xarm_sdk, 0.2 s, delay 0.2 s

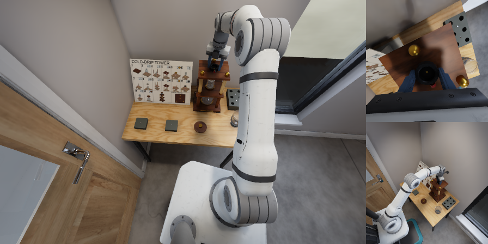R 699 184 322, 0 0 -100, -15 -99 0, 53. Camera -11 169 844, 50 14 -85, 27 -96 0
arm.set_servo_cartesian([698.5, 183.7, 322.0, 180.0, -0.2, -8.8])
arm.set_gripper_position(408)

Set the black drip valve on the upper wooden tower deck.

arm.set_servo_cartesian([698.1, 183.6, 320.7, 179.9, -0.1, -8.8])
arm.set_gripper_position(493)
